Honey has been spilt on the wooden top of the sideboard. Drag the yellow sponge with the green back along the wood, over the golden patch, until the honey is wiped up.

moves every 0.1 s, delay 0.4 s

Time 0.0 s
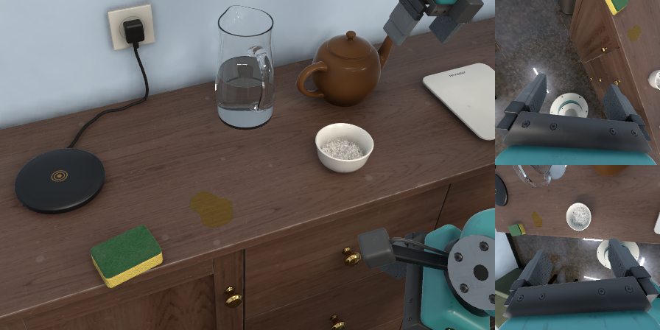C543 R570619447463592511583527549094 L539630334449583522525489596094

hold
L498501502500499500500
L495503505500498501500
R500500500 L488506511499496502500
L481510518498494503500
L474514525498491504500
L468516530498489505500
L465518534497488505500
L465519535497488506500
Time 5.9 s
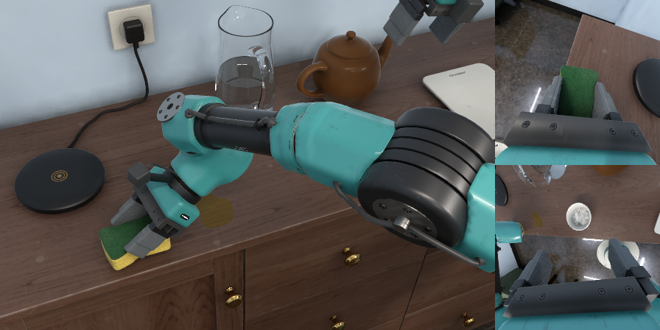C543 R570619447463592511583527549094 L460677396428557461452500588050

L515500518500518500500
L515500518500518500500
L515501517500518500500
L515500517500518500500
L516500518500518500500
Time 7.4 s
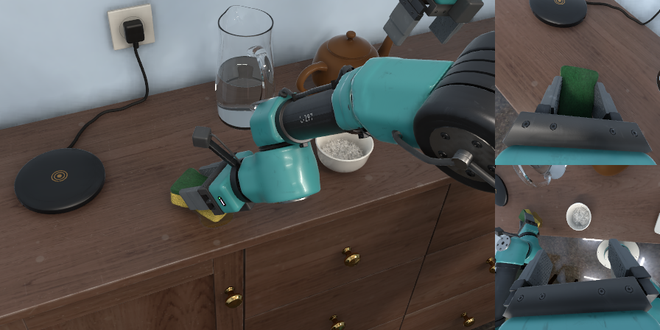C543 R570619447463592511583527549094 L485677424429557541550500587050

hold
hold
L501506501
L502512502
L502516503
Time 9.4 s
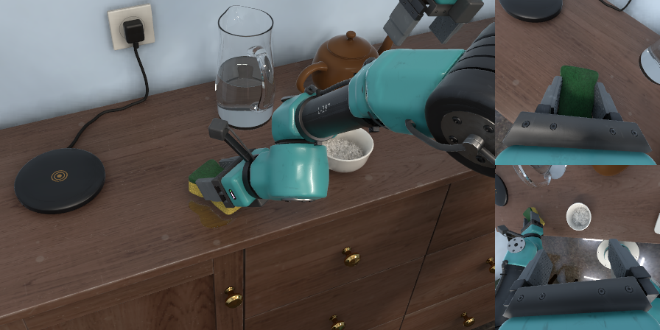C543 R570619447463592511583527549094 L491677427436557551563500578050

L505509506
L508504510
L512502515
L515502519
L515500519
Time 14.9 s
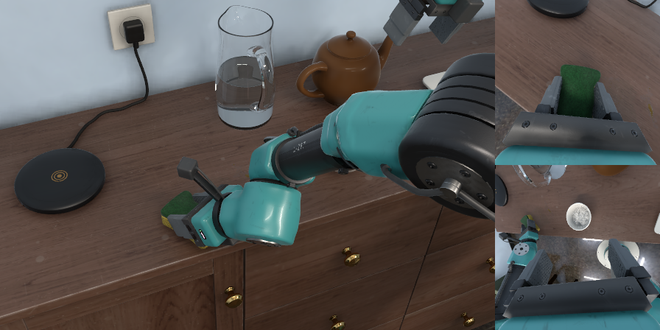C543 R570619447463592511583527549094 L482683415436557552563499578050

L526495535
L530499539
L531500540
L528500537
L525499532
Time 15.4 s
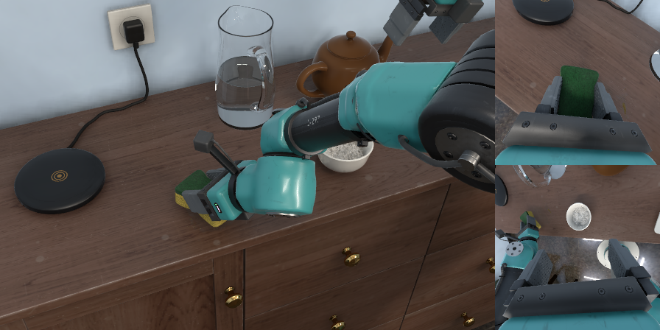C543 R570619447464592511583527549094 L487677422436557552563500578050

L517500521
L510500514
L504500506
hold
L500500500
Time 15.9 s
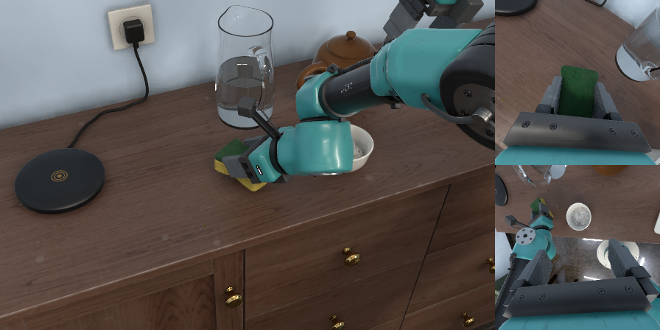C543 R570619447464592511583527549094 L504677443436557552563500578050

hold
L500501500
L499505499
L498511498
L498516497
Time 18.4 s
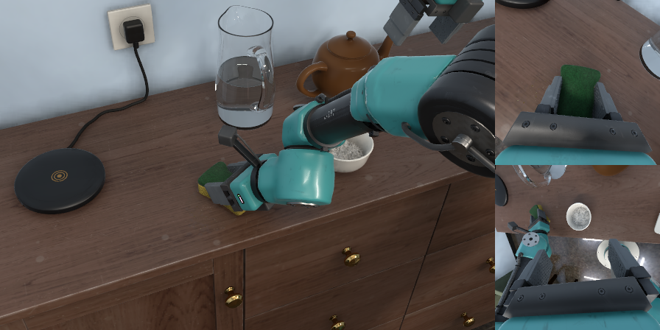C543 R570619447463592511583527549094 L496683433436557552563499578050

L488488489500492500500
L487494487500488500500
L484498485500485500500
L482499483500483500500
L482500482500482500500
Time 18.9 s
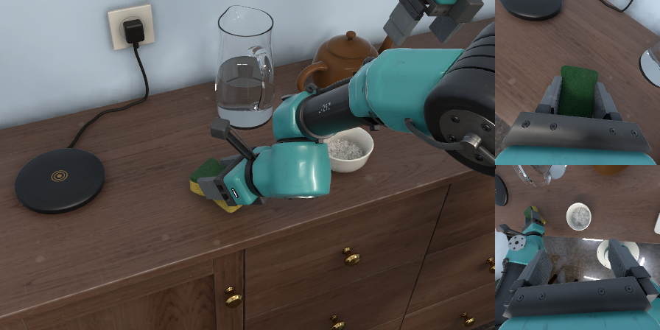C543 R570619447463592511583527549094 L492677429434557549559500580050

L481500481500481500500
L481500481500481500500
L482500481500482500500
L483500481500482500500
L483500481500482500500
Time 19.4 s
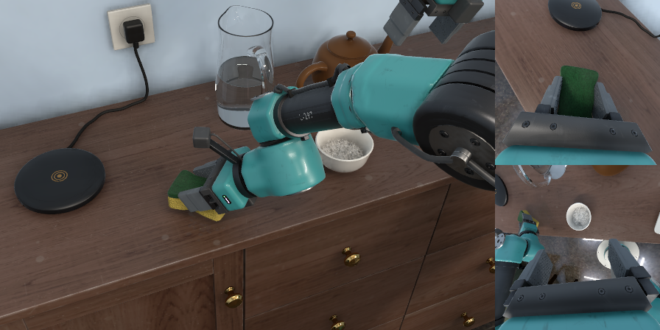C543 R570619447463592511583527549094 L483676421422557527532500595050

L482500481500482500500
L483500481500482500500
L483500481500482500500
L483500481499482500500
L483500481500482500500
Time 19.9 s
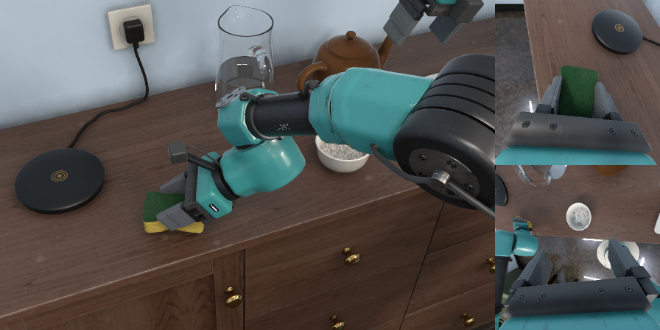C543 R570619447463592511583527549094 L473676410418557498498500600050

L485500482500482500500
L486501484500483500500
L488504486500485500500
L489508488500490501500
L491512490500495501500
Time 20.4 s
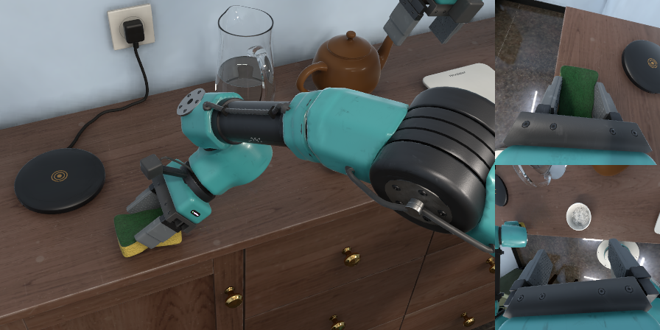C543 R570619447463592511583527549094 L463676400424557471464500593050

L493513493500498500500
L495511495
L498507498
hold
hold
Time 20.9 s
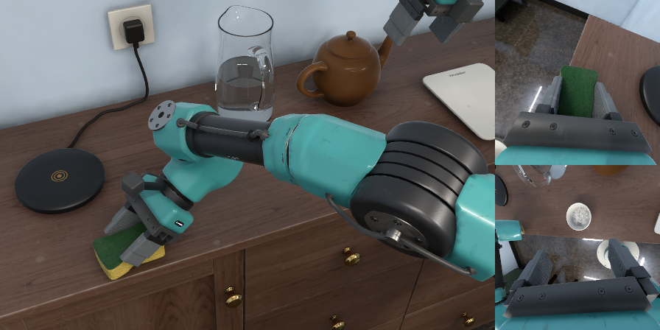C543 R570619447463592511583527549094 L457680394431557456446500584050

L500501500500500500530
hold
hold
hold
hold
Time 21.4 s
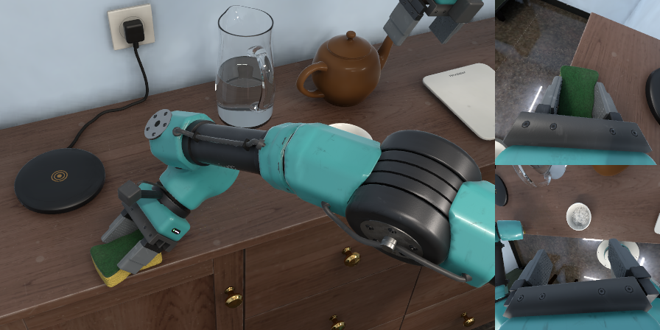C543 R570619447463592511583527549094 L456682393431557456446500584051

hold
L501497501
L504493503
L509486506
L515478509
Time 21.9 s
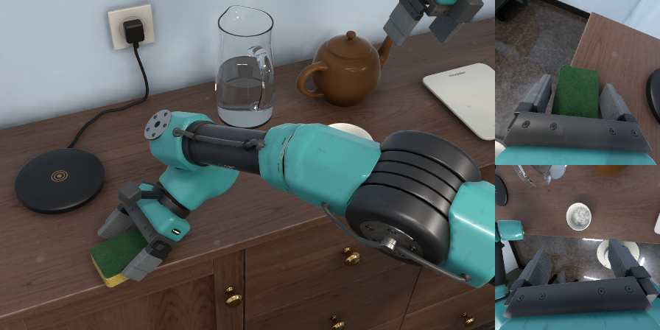C543 R570619447463592511583527549094 L456683393431557456446500584080

L524472509500500500514
L532470505
L538471500
L542473497
L545473495
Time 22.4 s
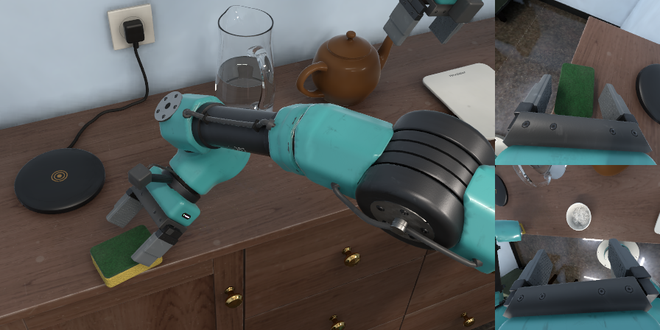C543 R570619447464592511583527549094 L460677395431557456446500584080

L545474495
L542475495
L537477496
L529482497
L519489498
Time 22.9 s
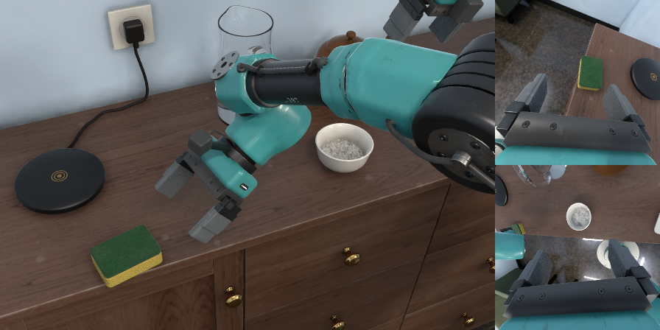C543 R570619447464592511583527549094 L481661395430557456447499584094

L510495499
L504498499
hold
hold
hold
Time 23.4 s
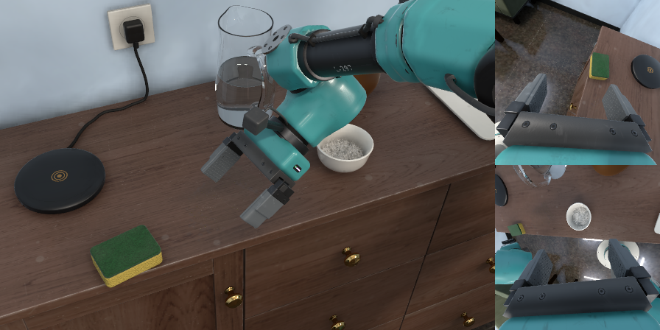C543 R570619447464592511583527549094 L499650393430557456446499584094

hold
hold
hold
hold
hold
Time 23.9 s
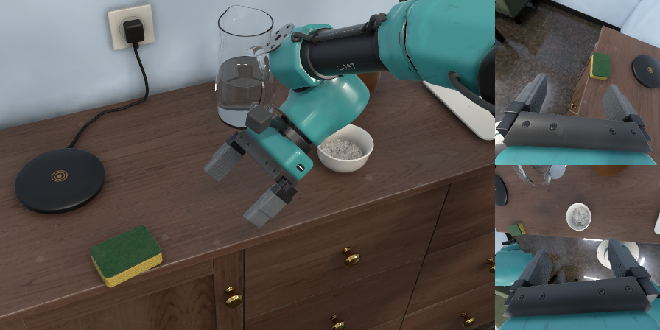C543 R570619447463592511583527549094 L500650392431557456446500584094

hold
hold
hold
hold
hold
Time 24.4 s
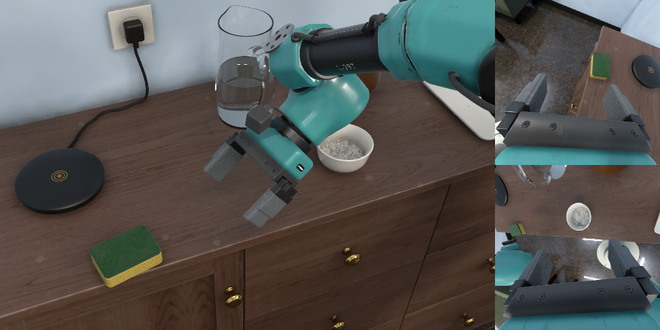C543 R570619447463592511583527549094 L500650392431557456446500584094

hold
hold
hold
hold
hold
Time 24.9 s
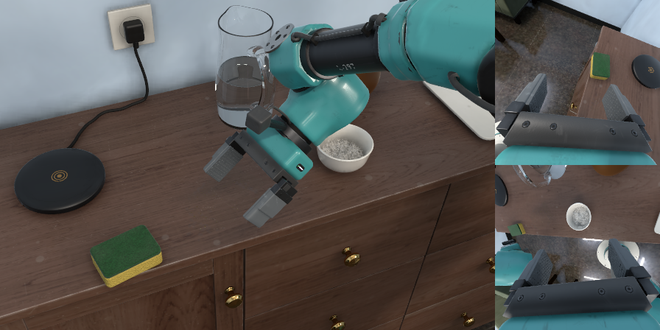C543 R570619447463592511583527549094 L500650392431557456446500584094

done
